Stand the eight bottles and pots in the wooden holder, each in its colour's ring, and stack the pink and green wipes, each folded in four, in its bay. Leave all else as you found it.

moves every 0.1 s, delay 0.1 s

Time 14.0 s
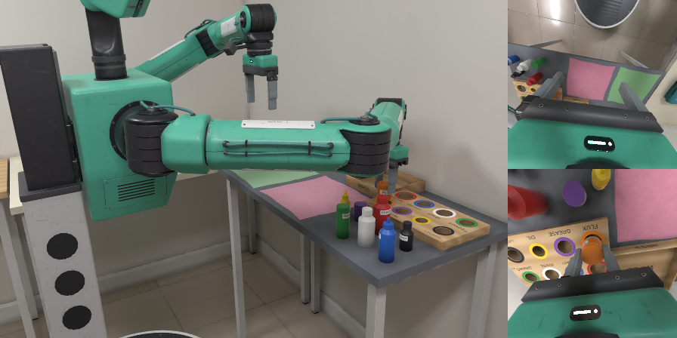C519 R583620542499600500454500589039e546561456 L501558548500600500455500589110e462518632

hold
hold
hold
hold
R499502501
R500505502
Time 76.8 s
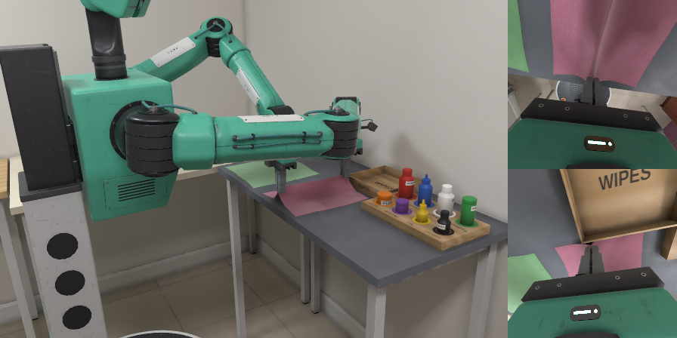C519 R564623588499600499544500410003e540564498 L513623561499600500543501410002e467515622

R494452509 L495452507
R494461509500499500500 L495462506500499501500e483483507
R496474505500498500500 L498475502500498501500
R505498488 L506498487
R514519471 L514519471
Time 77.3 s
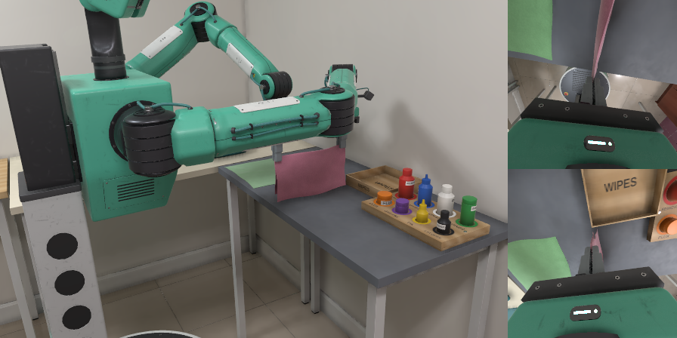C519 R561602592500600499546500411003e539553501 L511601564499600500545500411002e457504626

R519531462 L519530463
R518531462 L519531463
R515533465 L516533466
R514534469 L514535469
R514536470 L514536470
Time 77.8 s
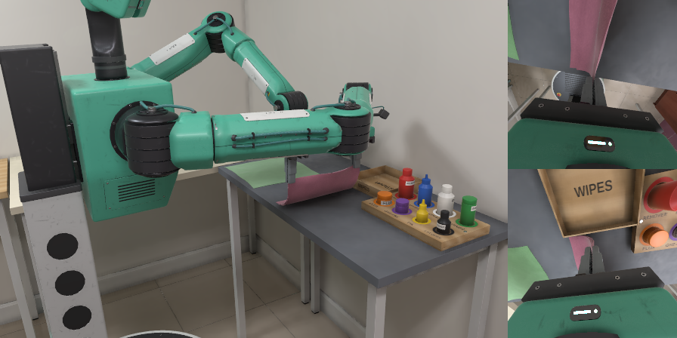C519 R570616575499600499546500411003e544560485 L520615547498600500545501411002e472513611

R514534471 L514534471
R512526474 L512527475
R508517480 L509518481e512522484
R503508490 L504508490500500499500e507518495
R500503497500500500519 L500503497500500499520e503513503
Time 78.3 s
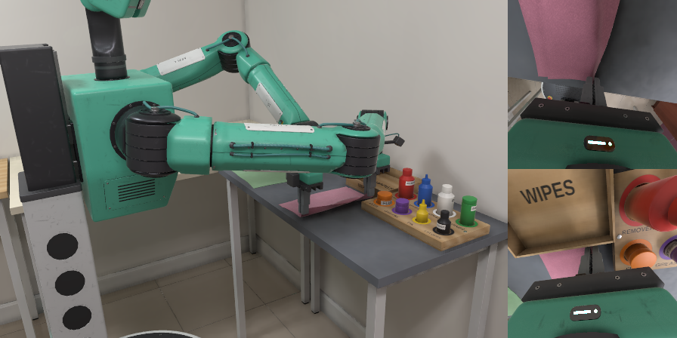C519 R577632561499600500546500411003e545568473 L528631533498600500546501411002e482527597

Le501507504
R499497501 L499498500
R499497500 L499497500
R499497500
hold
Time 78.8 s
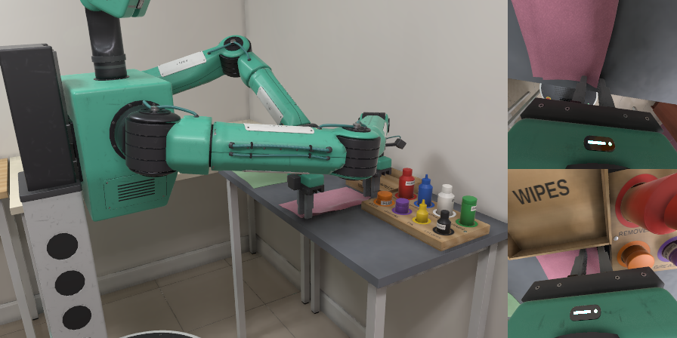C519 R578632560499600500546500411022e545568472 L528632532499600500546501411022e483529598

hold
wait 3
R498499501
hold
hold
hold
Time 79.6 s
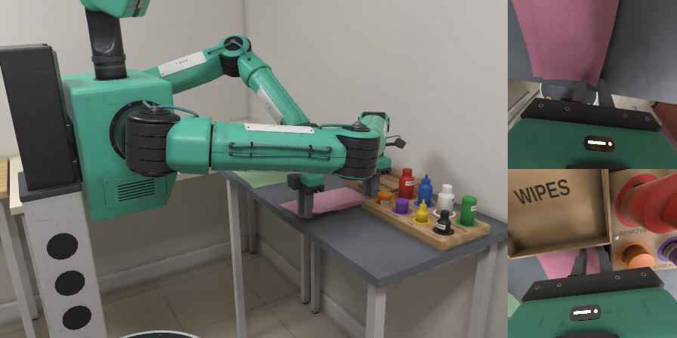C519 R578632560499600500546500411022e545568473 L528632532499600500546501411022e483529598

R498483500 L499483501
R498468499499503500500 L499468503500498500500
R494460492499512500500 L498461516499489501500
R491463485500521501518e502482483 L497464528498479503518
R489476480500528501500 L499476538497471504500
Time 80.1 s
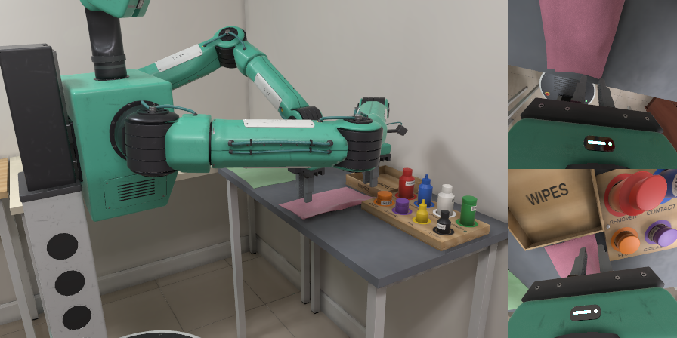C519 R576620558499600499536500407023e546563471 L528619536498600499555500416022e480523602

R487491479500533501500 L500491541496467504500
R485499481500535502500 L502499541495466503500
R483499484500534502500 L504500537495466503500
R480499488500534502500 L505499533495466502500
R479499491501535502500 L507499529495466501500
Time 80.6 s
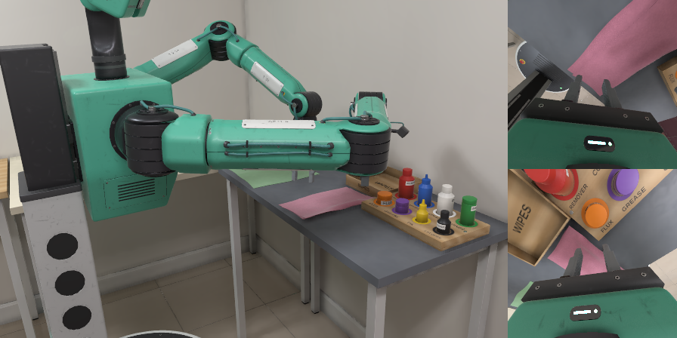C519 R569616548496600501476500403040e546561458 L530615557495599488593500463040e471519618

R477499495501534502500 L510499526495466501500
R476499498501534501500 L513499522495466500500
R475501502501535501500 L515500520495466499500
R475503504501533501500 L515503517495468498500
R479513505501526501500 L512514513496475498500
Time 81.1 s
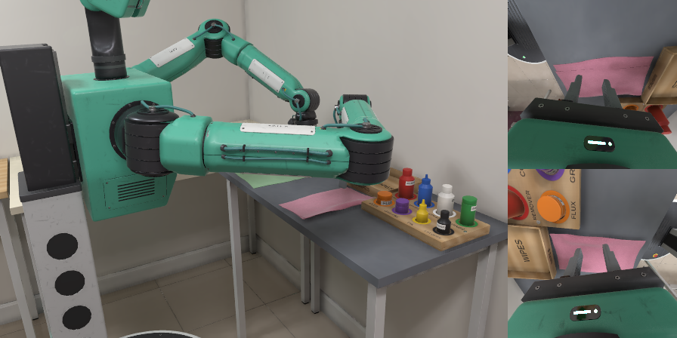C519 R557616546496600506423500436040e545562451 L537615569506598479597500525040e465517627

R485522503501517501500e499510500 L508522508497483499500
R493517501500508501500e500505503 L504517503
R498505500e500503501 L500505501500498499500
R498499501e500503501 L498499500
Re500501501
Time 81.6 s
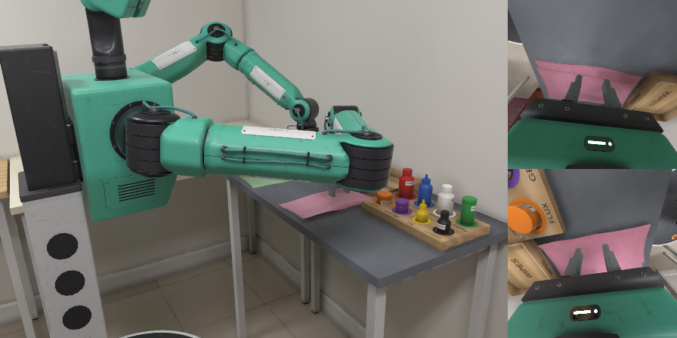C519 R552623547496600507411500455040e545565450 L540622572512597477589500545040e466520627

hold
hold
R500508498 L502504492500499501500
R501516497 L504509484500498501500
R502520496501499500500 L503517486
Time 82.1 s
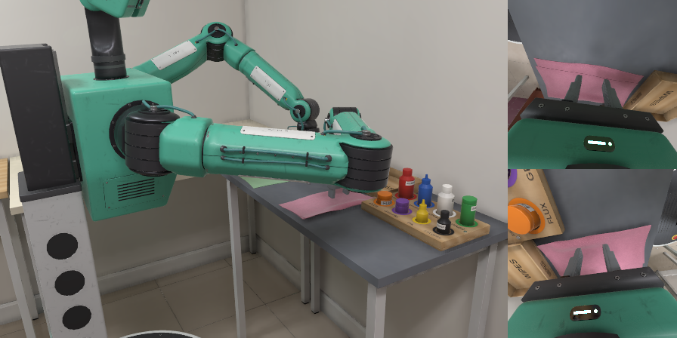C519 R552625547496600507411500454040e545566450 L541624570511597477589500546040e467520626

R502519497 L501522493
R500517498 L499522498
R499514499 L498517500
R499507500 L498509501
hold
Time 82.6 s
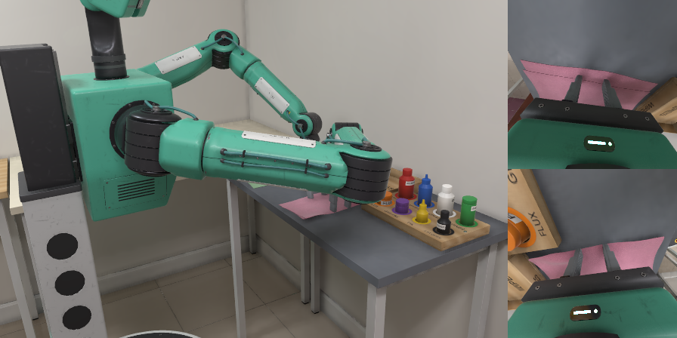C519 R553634546496600508411500454040e544571449 L542633567512597477588500547040e472526622

hold
L498503501
R499503500499500499490 L498503501500500501490
R499503500499500499490 L498503501500500501490
R499503500500500500490 L498504500500500500490
R499503500500500500490 L498503500500500500490
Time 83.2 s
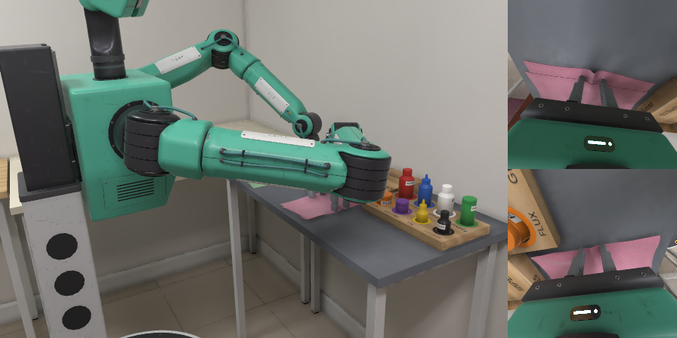C519 R553634546496600507411500454030e544571449 L542633567512597477588500547030e472526622

R499502500500500500490 L497503500500500501490
R499502500500500500490 L498502501500500501490
R499501500500500500492 L498501501500500501493
R499501500500500500495 L498501501500500500495
R499500500 L498500500
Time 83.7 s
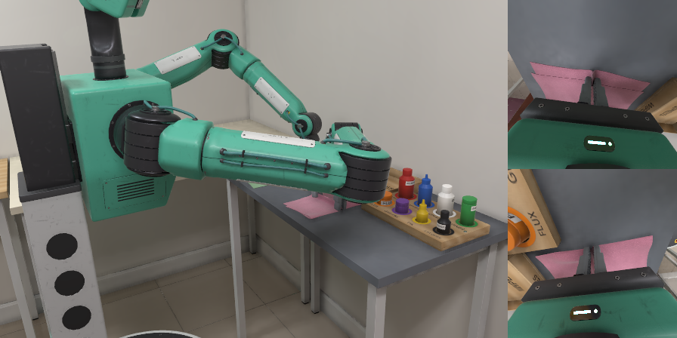C519 R553634546496600507411500453007e544571449 L541633567512597477588500547006e472526622

R499499500
R499498500 L498498501
R499493500 L498493501
R499486500 L499487500
R499476500 L499476500
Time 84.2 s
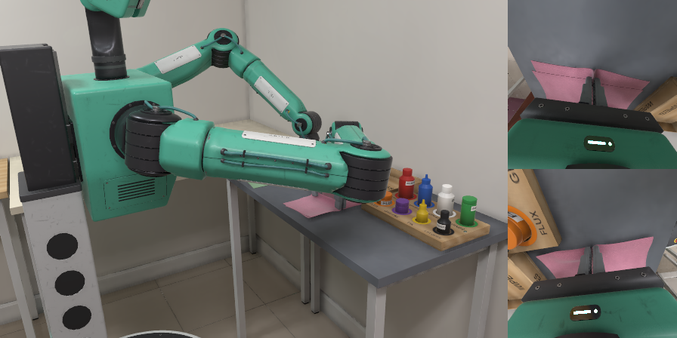C519 R553632546496600508411500453004e544571449 L541631567512597477588500547004e471525622

R498471500 L499470501
R498478501 L499478501
hold
hold
L499500500
